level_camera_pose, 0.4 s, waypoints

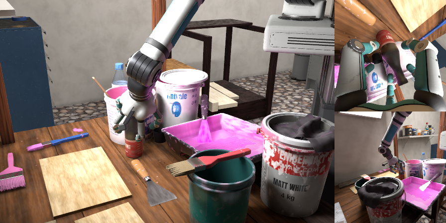R -99 418 939, -17 82 54, -24 -57 79, 90, tips 0 -53 147, 50 -16 147, 31 43 146, -31 43 146, -50 -16 147. Camera 544, 0 38 93, 100 0 0
R475604485483582554476443579090t500500500i500500500m500500500r500500500l500500500

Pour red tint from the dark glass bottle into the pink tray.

R474614488483582554476443579077t500504500i497502500m498497500r502497500l503502500
